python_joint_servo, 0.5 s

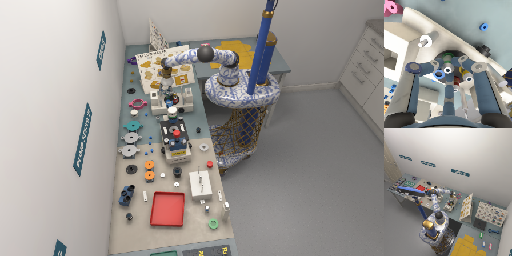R joints -50 55 -65 112 63 55 133, 498 13 920, 4 -2 -100, -100 -1 -4, 18, tips 0 -17 146, 16 5 146, -13 12 146. Torso joints 592. Base. Camera 495 1402 2093, -8 -66 -75, -99 12 0
arm.servo_j([-0.873, 0.965, -1.130, 1.960, 1.103, 0.954, 2.321])
arm.gripper.move(0.018)
arm.move_thumb(0.000, -0.017, 0.146)
arm.move_index(0.016, 0.005, 0.146)
arm.move_middle(-0.013, 0.012, 0.146)
torso.move(0.592)
base.move(0.000, 0.000, 0.000)

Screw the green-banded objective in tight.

arm.servo_j([-0.879, 0.977, -1.143, 1.958, 1.108, 0.966, 2.415])
arm.gripper.move(0.019)
arm.move_thumb(0.000, -0.019, 0.146)
arm.move_index(0.017, 0.005, 0.146)
arm.move_middle(-0.014, 0.012, 0.146)
